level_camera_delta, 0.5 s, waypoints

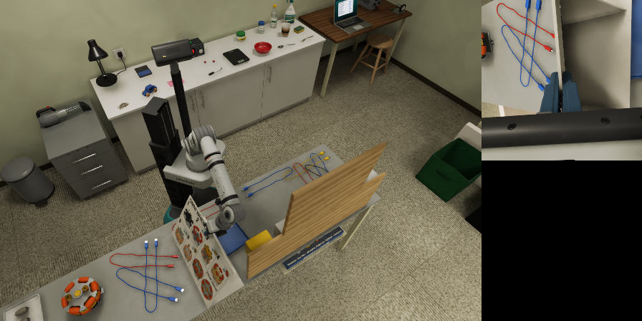R -151 1212 554, -55 83 2, 75 48 45, 3. Base. Camera 1481, 0 78 62, 100 1 0

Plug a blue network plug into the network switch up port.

R501510499500500500497 B500500500
